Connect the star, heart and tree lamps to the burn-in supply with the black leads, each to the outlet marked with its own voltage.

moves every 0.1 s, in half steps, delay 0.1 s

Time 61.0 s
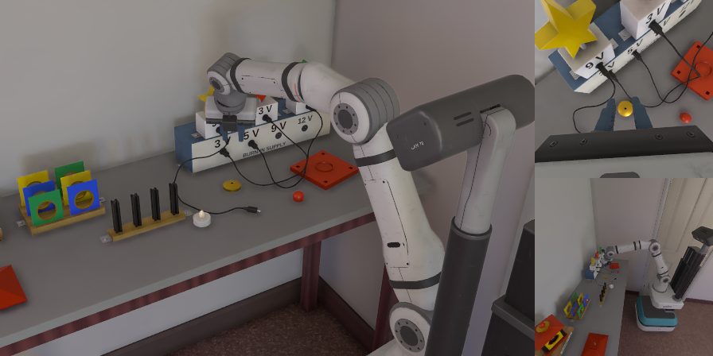C533 R484707611506590543599500487027e542640519

R506510477500538500500
R506510477499538502500
R504510476499538502500
R506512477500540500500
R506512477498540499500
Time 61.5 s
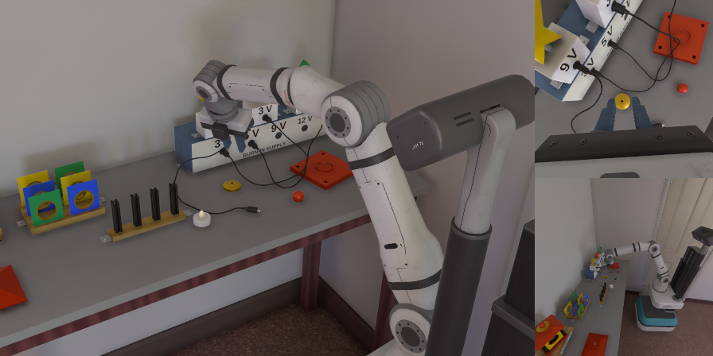C533 R485710605519590538588501453027e538642519

R506512477498538499500
R507510476500538500500
R507510476500538500500
R506510477500538500500
R506510477499538502500
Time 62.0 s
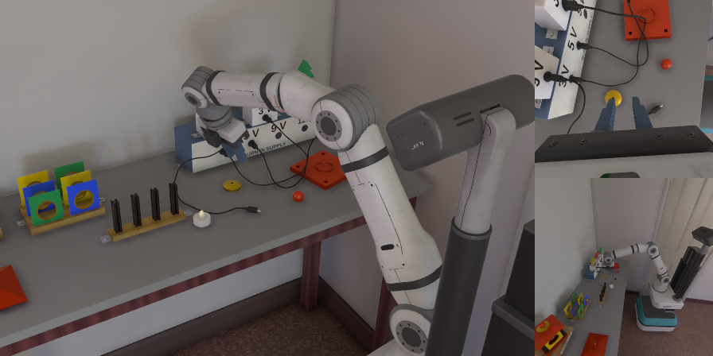C533 R487713599532591528566500425027e535644521

R506512477499540502500
R506514477500540500500
R503514478500538500500
R504514476500538500500
R506518477500538500500
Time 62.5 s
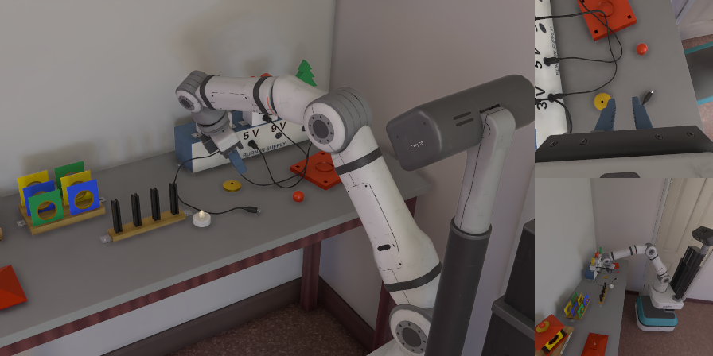C533 R488717593539591515536501407027e532647523

R506522480499538502500
R506522480499538502500
R505522479500540500500
R505522479500540500500
R506522480500538500500
